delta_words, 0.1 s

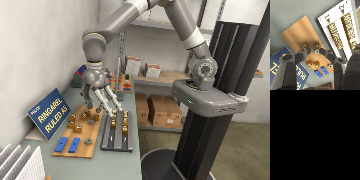R -133 389 667, 4 100 -3, 85 -5 -53, 26, tips 0 -26 176, 30 125 157, 0 23 178, -30 124 157. Base. Camera 463, 5 39 92, 99 -13 0

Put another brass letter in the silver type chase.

R left 21 away 12 ccw 20 tipright 1 open 1t500500500i500500500m500500500r500501500 B500500500
